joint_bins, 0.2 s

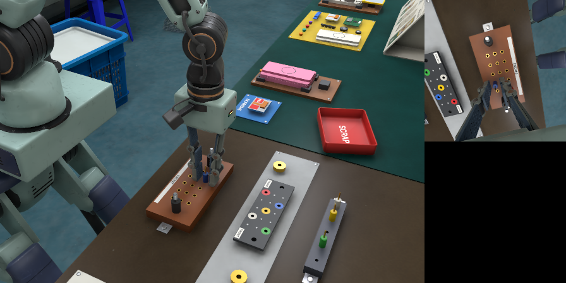R joints -13 19 4 132 -3 30 -73, 368 94 42, 0 -1 -100, -100 -3 0, 24. Torso joints 306. Camera 684 -484 613, -37 71 -60, 88 47 0

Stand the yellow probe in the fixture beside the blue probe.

128 126 128 128 128 130 128 45 128
